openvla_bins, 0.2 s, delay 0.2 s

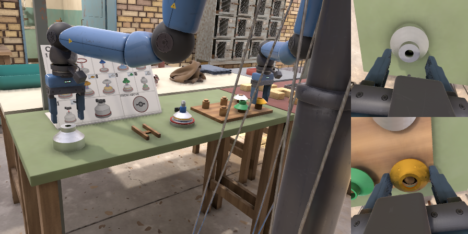R 377 -76 1287, -6 94 33, 82 -14 55, 69. L -312 -2 829, -6 94 32, 82 -14 55, 64. Base. Camera 379, 6 -94 -33

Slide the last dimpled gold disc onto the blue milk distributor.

105 114 108 128 128 128 174 128 128 128 128 128 128 174 128 128 128
